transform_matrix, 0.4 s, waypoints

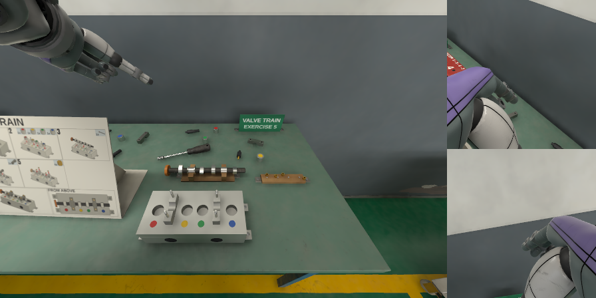R 345 -350 539, 45 63 -63, 89 -34 30, 96, tips 15 -12 123, 21 106 124, 4 106 125, -13 107 122. L 509 200 370, 60 -38 -71, -52 -86 2, 72, tips 15 12 123, 15 -105 124, 6 -44 74, -10 -40 66. Base. Head 0 42. Camera 174 0 466, 74 0 -67, 0 -100 0
right matrix: 0.029 0.892 0.451 0.345 0.699 -0.341 0.629 -0.350 0.715 0.297 -0.633 0.539; gripper: 0.096; thumb: 0.015 -0.012 0.123; index: 0.021 0.106 0.124; middle: 0.004 0.106 0.125; ring: -0.013 0.107 0.122
left matrix: 0.609 -0.518 0.600 0.509 -0.356 -0.855 -0.376 0.200 0.708 0.015 -0.706 0.370; gripper: 0.072; thumb: 0.015 0.012 0.123; index: 0.015 -0.105 0.124; middle: 0.006 -0.044 0.074; ring: -0.010 -0.040 0.066
base: 0.000 0.000 0.000
head: -0.001 0.739

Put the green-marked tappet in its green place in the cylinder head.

left matrix: 0.617 -0.505 0.603 0.532 -0.355 -0.863 -0.360 0.188 0.702 0.008 -0.712 0.335; gripper: 0.051; thumb: 0.015 -0.001 0.124; index: 0.015 -0.087 0.125; ring: -0.010 -0.040 0.067
head: -0.002 0.738
